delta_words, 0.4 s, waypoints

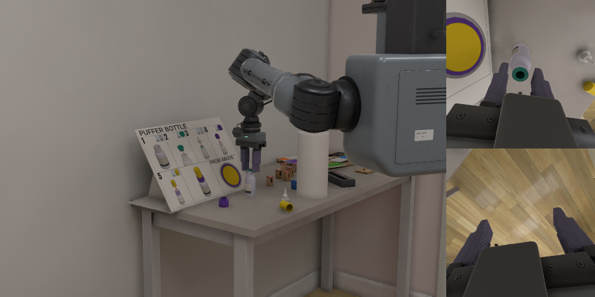R 694 150 2024, 0 100 0, 94 0 35, 94. L 91 412 1966, 0 100 0, 72 0 -69, 37. Base. Camera 510, 0 17 98, 100 0 0

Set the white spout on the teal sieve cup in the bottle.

R right 0 L right 32 up 21 near 23 ccw 4 B500500500
